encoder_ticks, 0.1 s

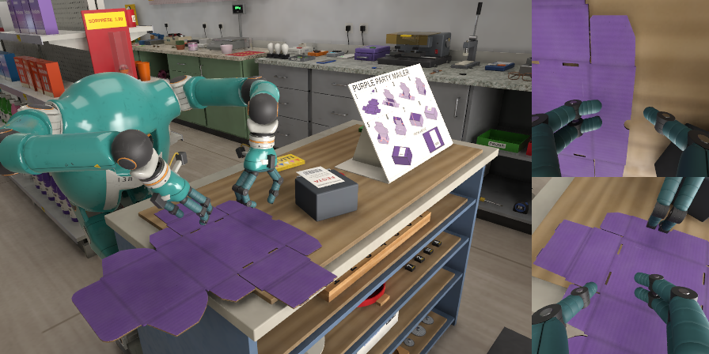R joints 117 57 -73 66 124 -82 12, 619 -103 77, -12 52 -84, 93 36 9, 51, tips 0 -41 146, 12 27 147, -12 27 147. L joints 122 42 -75 60 99 -88 -46, 649 69 47, 1 -14 -99, 1 99 -14, 53, tips 0 40 140, 12 -30 131, -12 -30 131. Torso joints 322. Base. Camera 1320 -520 513, -67 62 -41, 69 72 -5
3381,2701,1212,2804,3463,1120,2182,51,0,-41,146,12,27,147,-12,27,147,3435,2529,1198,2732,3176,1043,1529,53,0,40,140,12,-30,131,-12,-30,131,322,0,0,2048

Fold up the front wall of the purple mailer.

3358,2679,1222,2727,3476,1134,2197,30,0,-29,146,12,16,147,-12,16,147,3435,2530,1197,2736,3176,1044,1530,41,0,30,133,12,-27,130,-12,-27,130,321,0,0,2048
